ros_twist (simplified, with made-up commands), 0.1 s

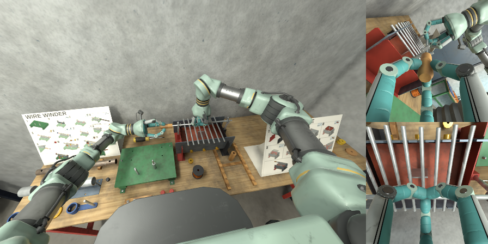R 558 -181 1010, 0 0 -100, 54 84 0, 1, tips 0 -7 131, 5 2 132, -13 4 131. L 571 17 1018, -3 -100 -1, 0 -1 100, 17, tips 0 14 145, 15 -9 145, -15 -9 145. Base. Camera 107 -13 1522, 68 -11 -72, -16 -99 0

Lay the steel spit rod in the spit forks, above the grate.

right_twist: {linear: {x: 0.000, y: 0.000, z: 0.000}, angular: {x: 0.00, y: 0.00, z: 0.00}}
right_gripper: {position: 0.018}
right_thumb: {thumb_x: 0.000, thumb_y: 0.000, thumb_z: 0.000}
right_index: {index_x: 0.000, index_y: 0.000, index_z: 0.000}
right_middle: {middle_x: 0.000, middle_y: 0.000, middle_z: 0.000}
left_twist: {linear: {x: 0.000, y: -0.017, z: 0.001}, angular: {x: 0.00, y: 0.00, z: 0.00}}
left_gripper: {position: 0.030}
left_thumb: {thumb_x: 0.000, thumb_y: 0.000, thumb_z: 0.000}
left_index: {index_x: 0.000, index_y: 0.000, index_z: 0.000}
left_middle: {middle_x: 0.000, middle_y: 0.000, middle_z: 0.000}
cmd_vel: {linear: {x: 0.000, y: 0.000}, angular: {z: 0.00}}
